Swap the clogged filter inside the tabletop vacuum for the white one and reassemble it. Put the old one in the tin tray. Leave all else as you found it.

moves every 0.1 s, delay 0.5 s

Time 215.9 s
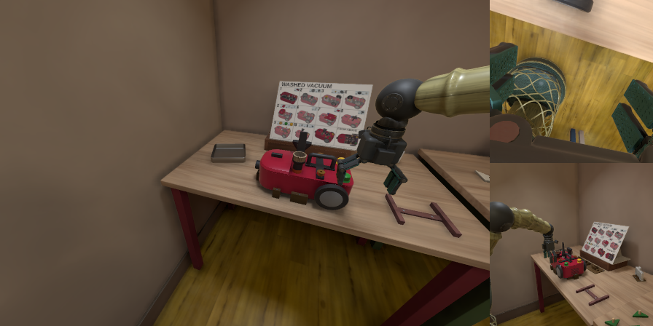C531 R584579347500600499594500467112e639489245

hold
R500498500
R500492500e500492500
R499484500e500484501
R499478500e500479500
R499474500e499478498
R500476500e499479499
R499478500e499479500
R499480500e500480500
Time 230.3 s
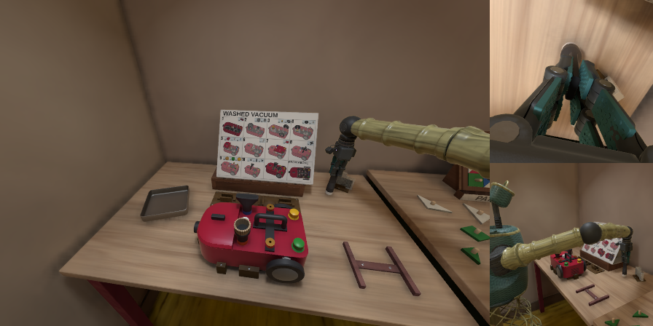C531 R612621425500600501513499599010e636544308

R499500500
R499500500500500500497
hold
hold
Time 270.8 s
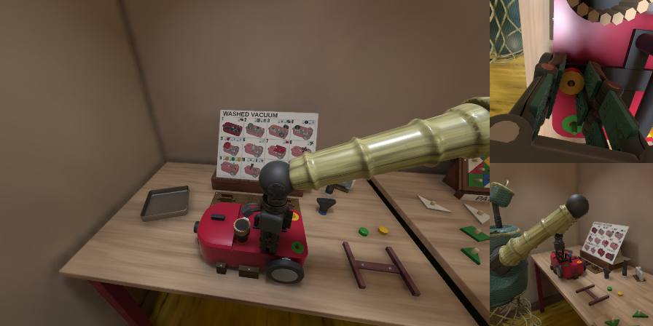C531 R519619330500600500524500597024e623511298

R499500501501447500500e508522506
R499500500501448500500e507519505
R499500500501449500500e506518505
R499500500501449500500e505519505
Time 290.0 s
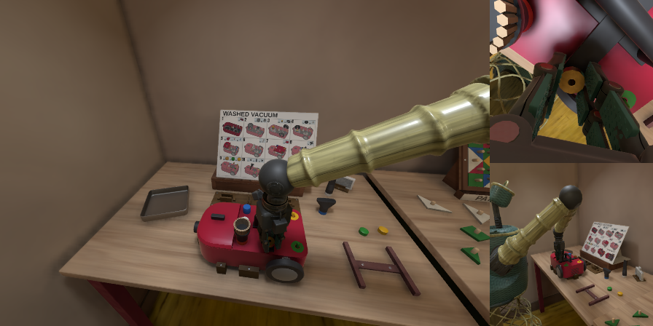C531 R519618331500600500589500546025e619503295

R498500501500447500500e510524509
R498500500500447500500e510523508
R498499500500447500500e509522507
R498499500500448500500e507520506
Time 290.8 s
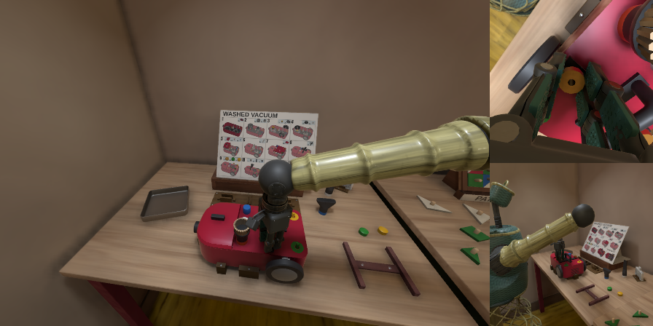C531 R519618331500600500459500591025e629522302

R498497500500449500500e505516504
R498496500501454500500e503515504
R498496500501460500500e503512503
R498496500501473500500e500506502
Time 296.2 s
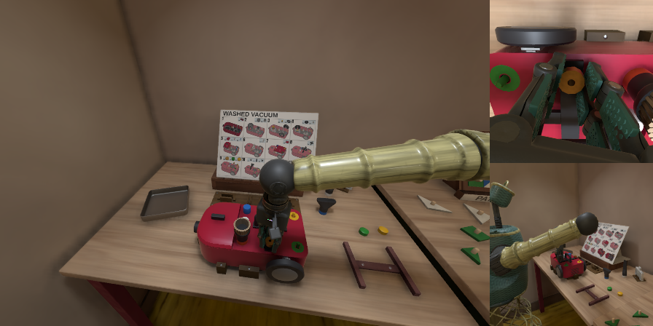C531 R519617331500600500402500521025e634534305

R499500500
hold
hold
R502491501500504500500
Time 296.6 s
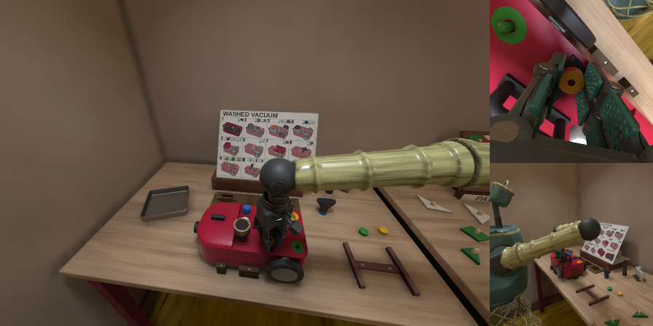C531 R519617331500600500409500459025e635539306

R506481502500508500500
R512474505500515500500e509485485
R518472508500522500500e512485481
R528476512500528500500e516487476
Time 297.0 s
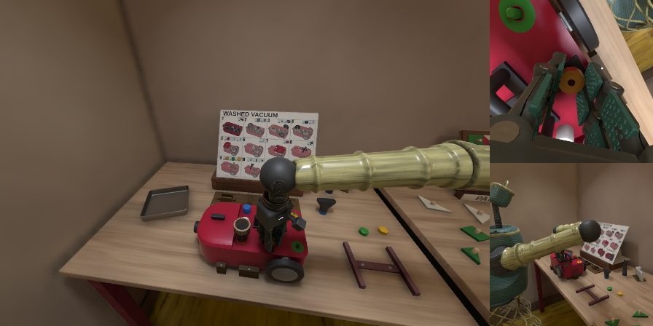C531 R519616331499600500414500448025e636541307

R536483516500532500500e521490472
R541492518500534500500e522496472
R544500520500534499500e522500473
R544510520500534499500e520504476
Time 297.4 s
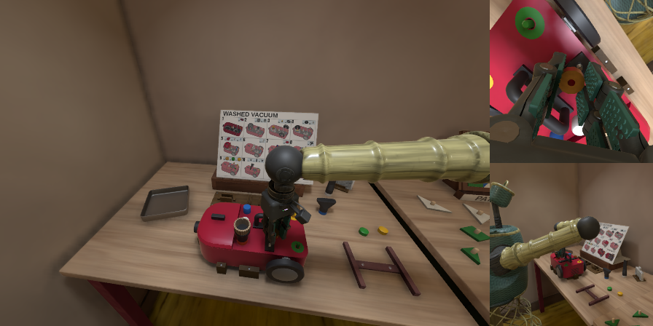C531 R525607333499600500405499468025e640535300

R541517518500533500500e518507480
R538524517500533500500e516510484
R537528517500534499500e514511487
R537530517501534499500e513513488
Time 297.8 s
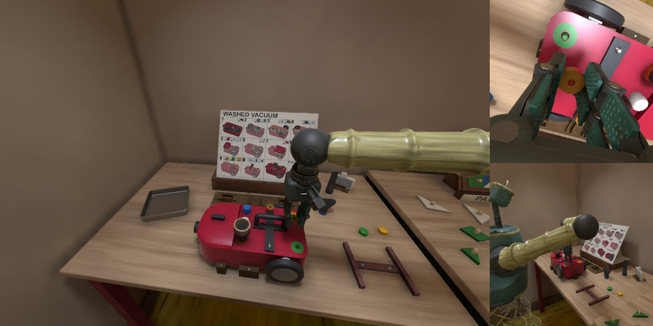C531 R539602340499600500401499512025e647533291

R536530516501533500500e513514488
R536530516500533500500e511514490
R537530517500534499500e510513491
R537530517500534499500e509512492
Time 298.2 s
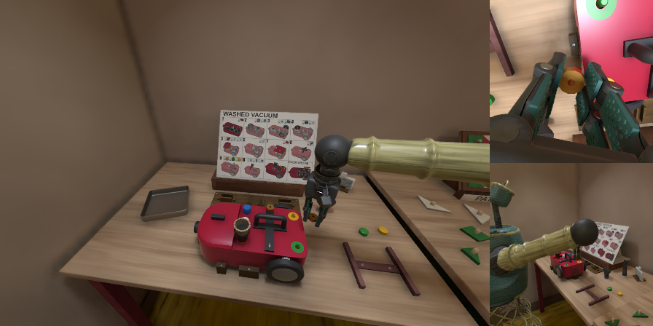C531 R560613349500600499424500565025e657538280

R536530516501533500500e509513492
R536530516501533500500e508514494
R536529516501533499500e506513496
R533527515500531499500e505512497
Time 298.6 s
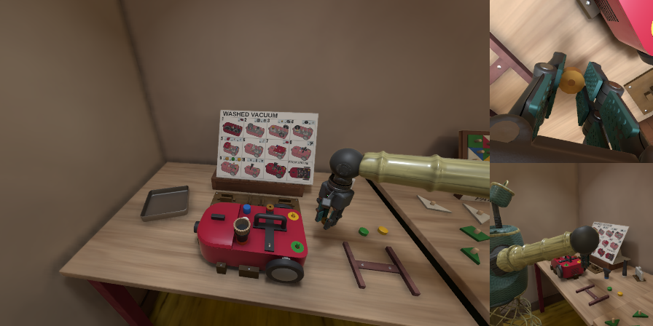C531 R574624355499600499460500592025e661542277

R529524514500527500500e504511498
R521520510501520500500e503509499
R513517506501513500500e502508500
R506513503
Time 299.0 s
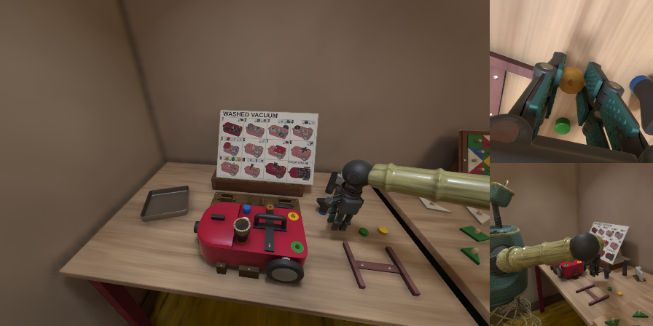C531 R592640363500600499517501598025e665550273

R501510501500501499500
R499505500
hold
hold
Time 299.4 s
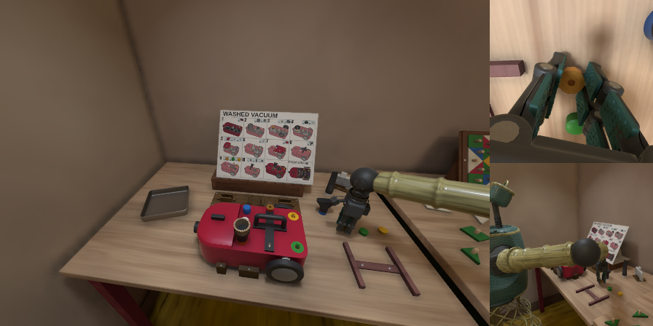C531 R602649367499600500548501588025e667555273

R499500499500500500513
hold
hold
hold
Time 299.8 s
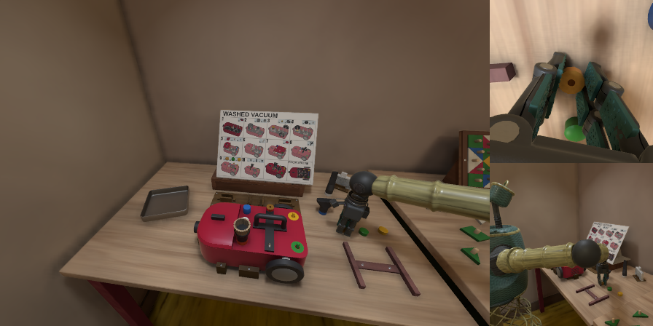C531 R603652368500600500548500587025e666555273

hold
hold
R499489500500501500500
R497479500500503500500
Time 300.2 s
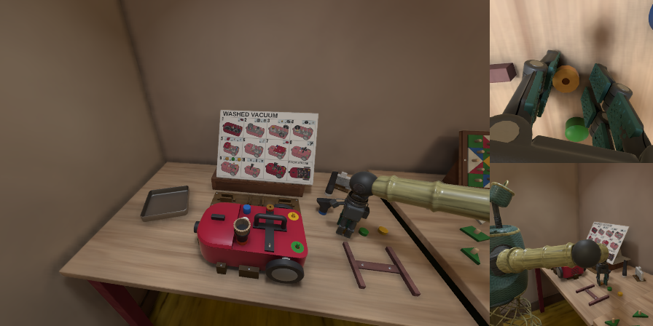C531 R603652367500600500548500587038e666555273

R490476500500511500500e498490499
R482478500500520500500e495490504
R477480500500527500500e492486508
R474479500500532500500e490484510
R472480500500533501500e489483510
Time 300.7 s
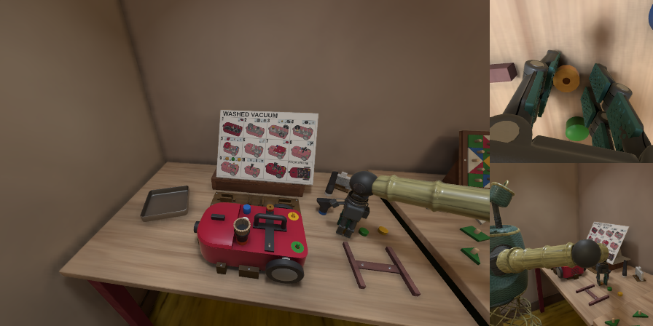C531 R603650367500600500549500587038e666554273

R471480500500533501500e487482511
R472479500500534500500e487480510
R473480499500534500500e486481511
R473480499500533500500e486481510
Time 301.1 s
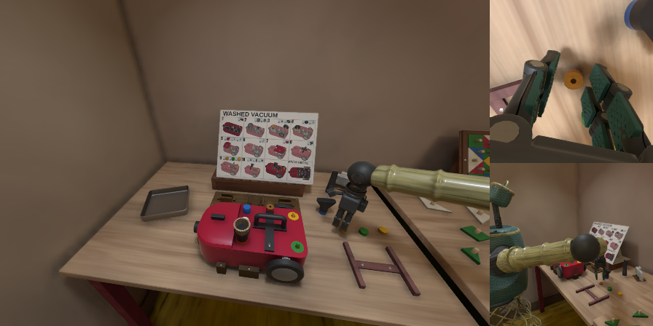C531 R596640367500600500571500570038e664549274

R472480499500533501500e484480510
R472480500500533501500e483479509
R472480500500533501500e481478510
R471482500500534500500e481479511
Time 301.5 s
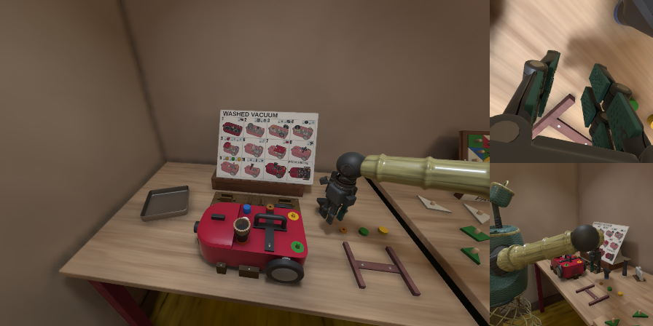C531 R583630367500600500598500520038e657539280

R470484500500534500500e479479511
R469488499500533501500e477479511
R468489499500533501500e476478511
R467492500500533500500e474479513
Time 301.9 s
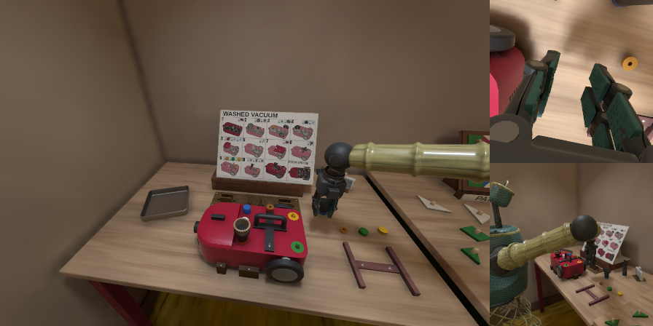C531 R572623367500600500597500476038e652532283

R466494500500534500500e472480513
R466497500500534501500e471480512
R466497499500533501500e470480511
R467498499500533500500e468481511
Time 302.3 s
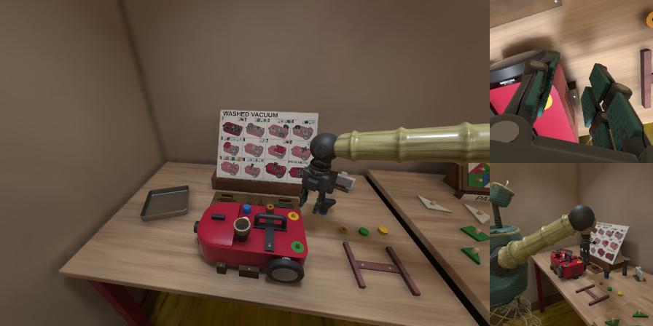C531 R559616367500600500573500432038e642522288

R467499500501533500500e467481510
R470499500501529501500
R475499499500524501500e466477504
R482500499500518501500e465474499
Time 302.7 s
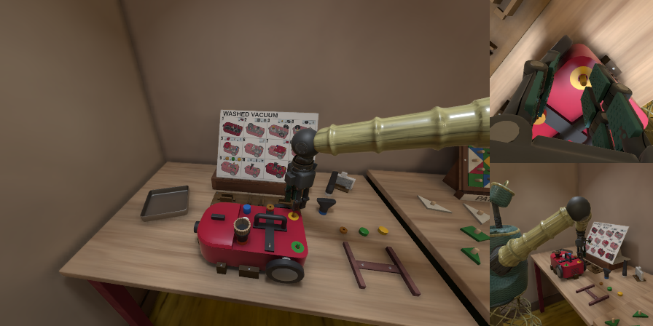C531 R544613367500600500530500404038e630512294

R488499500500512500500e469476496
R494499500500506500500e483487497
hold
hold
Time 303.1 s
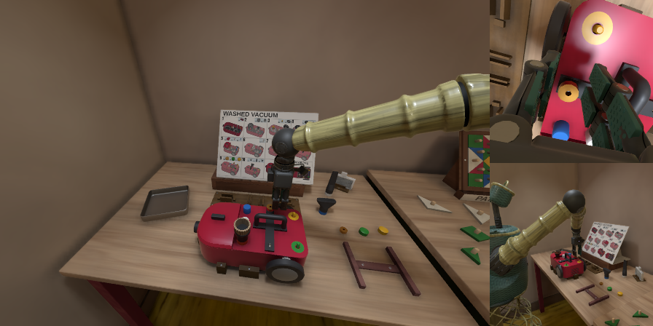C531 R529612367500600500478500403038e611501299

hold
R499501500500497500500e497498499
R499502500500493500500e494496499
R499502500500489500500e493495499
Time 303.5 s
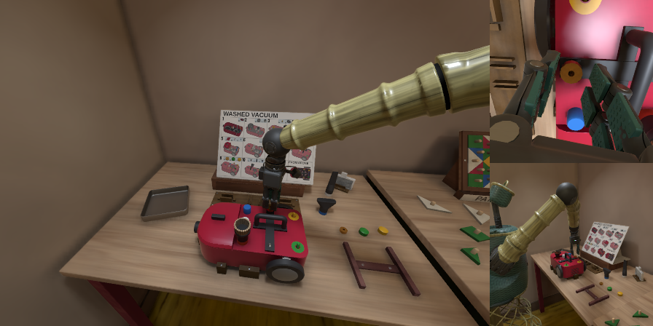C531 R525613367501600500463500407038e603495298

R499503500500487500500
R499506500500486500500
R499508500500488500500
R499512500500492500500
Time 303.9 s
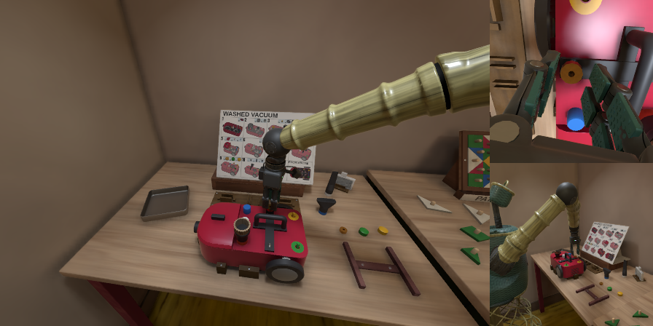C531 R524613367500600500466500406038e602494298

R499513500e501507507
R500508500500499500500
R501503500
hold
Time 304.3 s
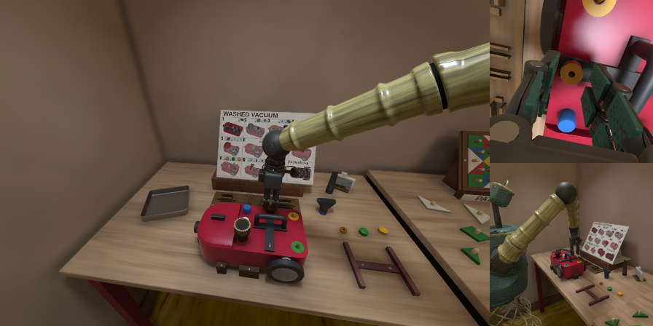C531 R524615367500600500485500401038e602495299

R499499499500500500479
hold
R500500500
hold
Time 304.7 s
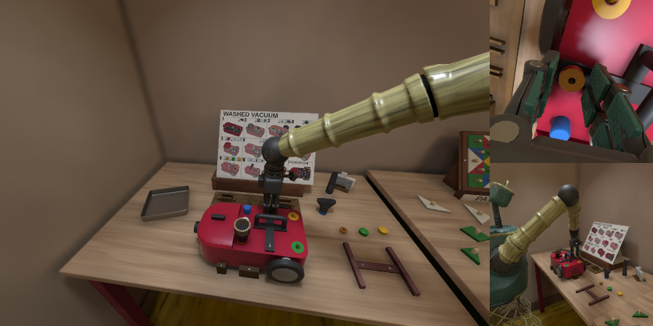C531 R524619367500600500490500401038e602498301

hold
hold
R500500500500483500490
R500500500500465500500e518518506
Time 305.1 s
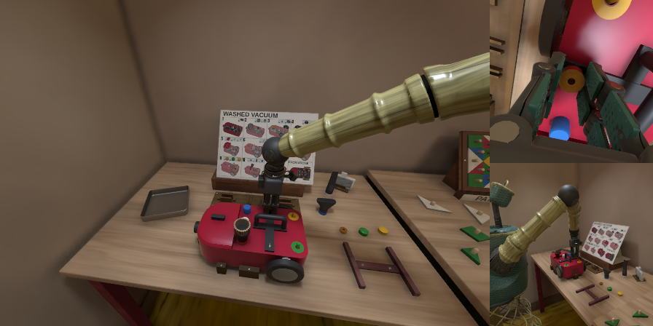C531 R524619367500600500490500401025e602498301

R500500500500453500500e524525508
R500500501500448500500e524527509
R500500501500446499500e522528509
R499500501500445499500
R499500500500445499500e517526508
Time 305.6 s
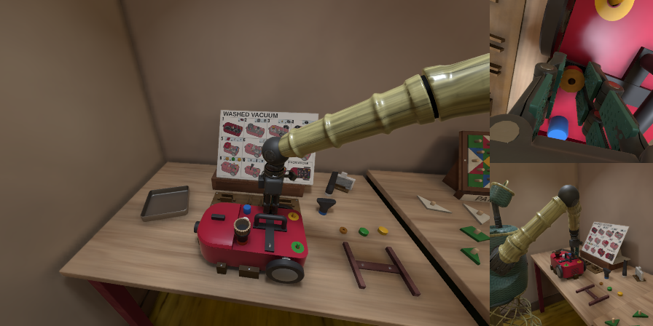C531 R524619367500600500500500400024e603499301

R499500501500446499500
R499500501499446499500e513524507
R499500501500447499500
R498500501500448499500e509521507
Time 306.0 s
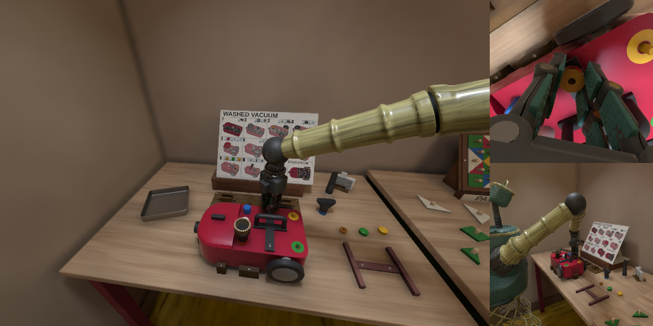C531 R524619367500600500569500427024e613510305

R498500501500448499500
R499500501500452499500e506518506
R498500500501457499514
R498500500501472499500e503510503
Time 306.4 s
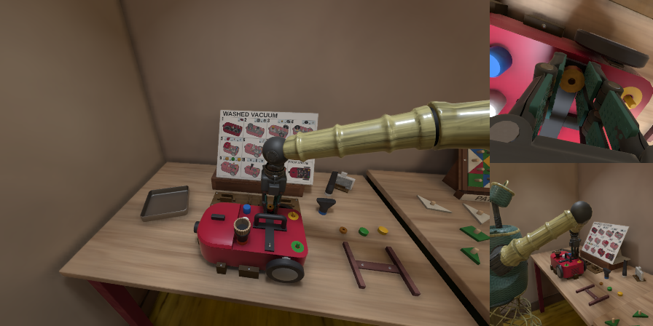C531 R524619367499600500600501502024e621520308

R499501500500491499500
R499500500500512500500
R500499500500531500500e495488497
R499499499500543500500
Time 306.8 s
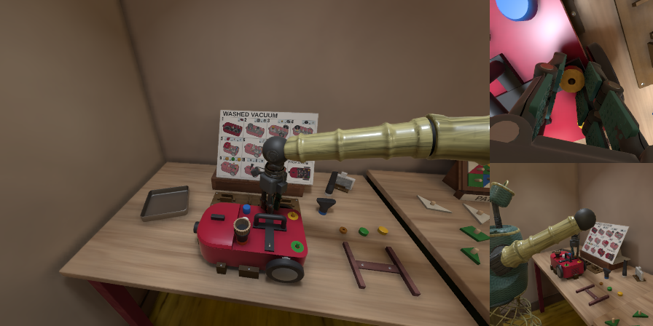C531 R524619367499600499571501570024e625529310

R500500500500549500500e492482496
R500499500501551500500e492482495
R500500500501552501500
R500500500500553501500e488478494
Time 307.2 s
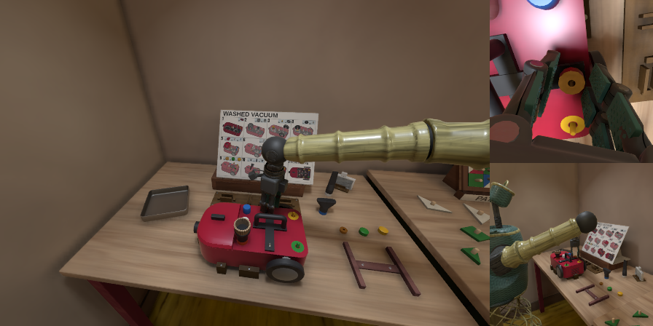C531 R524619367500600500559500581038e625531310

R499499500500554500500e487478495
R500499500500554500500
R500499500500554501500e483476493
R499499499500555501500e482477493
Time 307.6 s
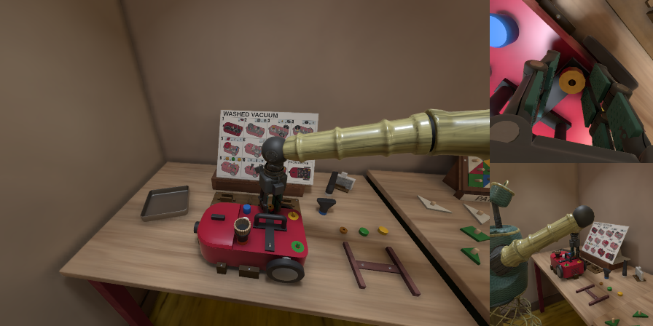C531 R524619367500600500597500523038e622523308

R500500500500554500500e480475492
R500500500500550500500e478476492
R500499500500545500500e480478492
R500499500500531500500
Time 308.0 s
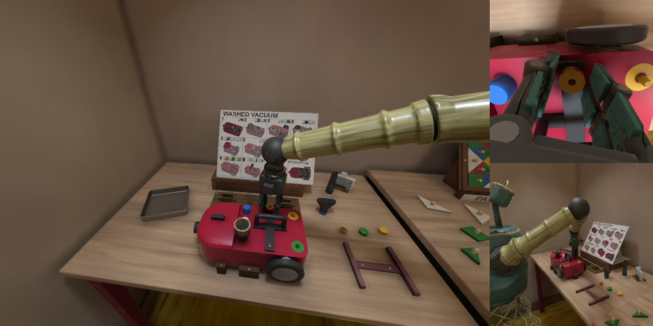C531 R524619367500600500584500445038e615513306

R500499500500513500500
R500500500
hold
R500500500500500500479
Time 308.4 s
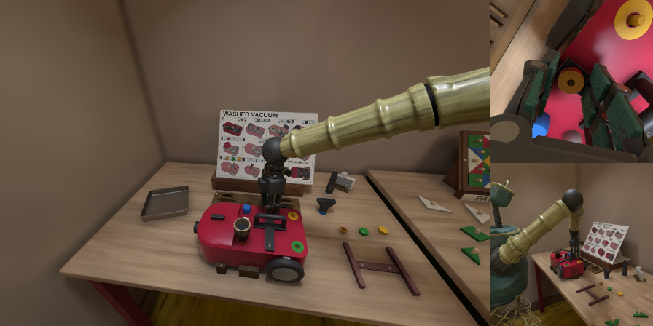C531 R524619367500600500510500400038e604500302

hold
hold
R500500501500490500500e506506503
R499500501500474500500e514514505
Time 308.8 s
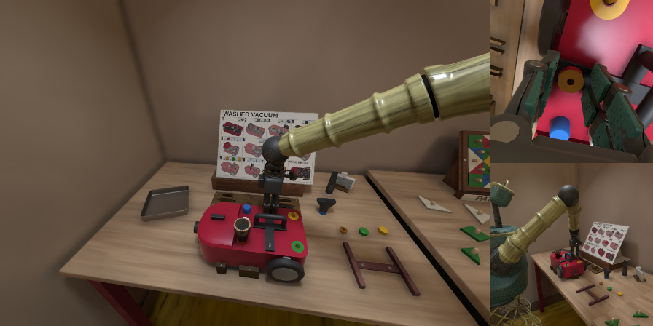C531 R524619367500600500490500401038e602498301

R499500501500461500500e520520507
R500500500500452500490e523525508
R499500500500447500500e522526508
R499500500500446500500e520526508
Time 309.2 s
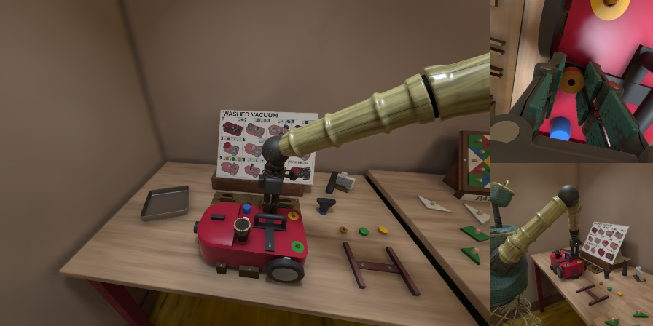C531 R524619367500600500490500401024e602498301

R499500500500446500500e518526508
R499500500500447500500e516525507
R499500500500447500500e514524507
R499500500500446499500e513524507
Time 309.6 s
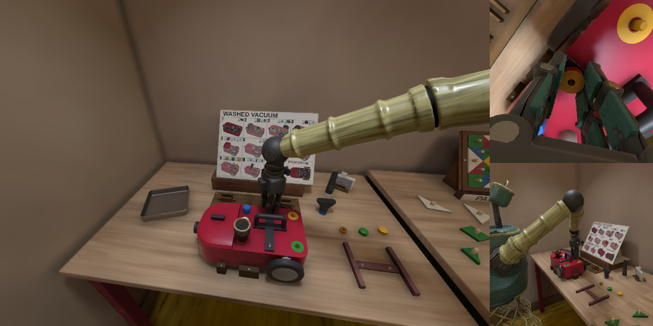C531 R524619367500600500542500409024e610506304

R499500500500446499500
R499500500500447499500e508520506
R499500500500447499500e509521506
R499500501500447499500e508520505
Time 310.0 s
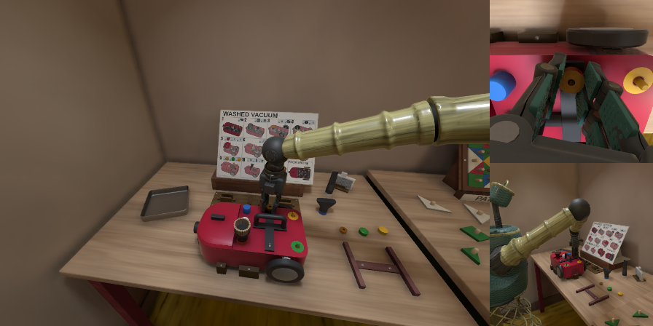C531 R524619367500600500595500468024e618517307

R499500501500448499500e505517505
R499500501501449499500e505516504
R499500501501449499500e505516504
R499500501501449499500
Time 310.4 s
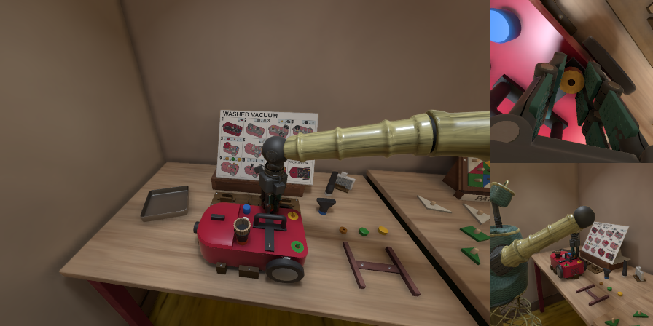C531 R524619367499600500583501556024e625529310

R499500501501449499500e503514504
R499500501501450499500
R499500501501450499500e504514503
R499500501501450499500
